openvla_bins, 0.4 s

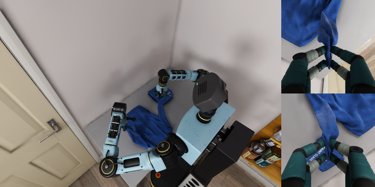R 159 17 1218, 1 64 77, -100 -4 4, 0, tips 18 -10 129, 19 6 128, -19 7 129, -19 -9 129. L -119 226 1047, 0 64 77, -12 76 -63, 2, tips 18 11 129, 19 -7 128, -19 -9 129, -19 9 129. Base. Camera 1146, -2 -65 -76

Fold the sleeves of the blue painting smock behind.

156 127 123 129 150 156 0 128 128 128 128 128 128 128 128 128 128 128 128 128 147 106 127 101 95 0 128 128 128 128 128 128 128 128 128 128 128 128 128 128 128
